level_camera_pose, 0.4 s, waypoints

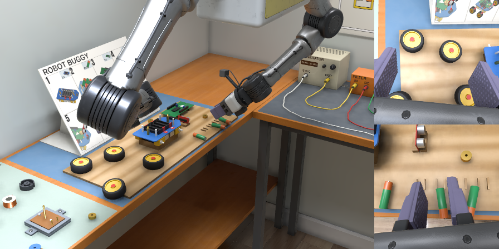R 100 750 1627, -70 63 34, 44 0 90, 29. L -210 634 1320, -55 61 57, 72 0 69, 94. Base. Camera 1672, 0 44 90, 100 1 0
R525688657430563534544500590029 L448658580445561557572500569094 B500500500

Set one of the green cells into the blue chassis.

R525697657427560533542500591029
